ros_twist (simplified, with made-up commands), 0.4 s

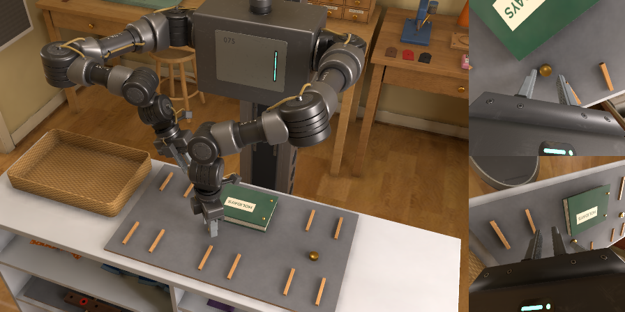R 393 -89 96, -1 41 -91, 2 91 41, 20. L 527 28 38, 0 0 -100, 74 67 0, 40. Base. Camera 1310 403 1053, -70 -27 -66, -35 94 -1

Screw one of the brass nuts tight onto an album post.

right_twist: {linear: {x: 0.000, y: 0.000, z: 0.000}, angular: {x: 0.00, y: 0.00, z: 0.00}}
right_gripper: {position: 0.020}
left_twist: {linear: {x: -0.014, y: 0.007, z: -0.006}, angular: {x: 0.00, y: -0.01, z: 0.23}}
left_gripper: {position: 0.040}
cmd_vel: {linear: {x: 0.000, y: 0.000}, angular: {z: 0.000}}
